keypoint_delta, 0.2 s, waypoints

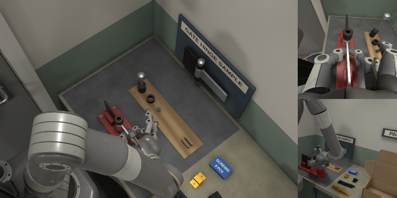R -81 1143 422, -41 57 71, 84 -5 53, 0, tips 0 -13 175, 30 95 176, 0 10 178, -30 102 174. Camera 1227, -1 90 44, 100 1 0

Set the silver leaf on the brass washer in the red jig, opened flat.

R500500500501500500501500500t500505498i500500500m500492497r500502499
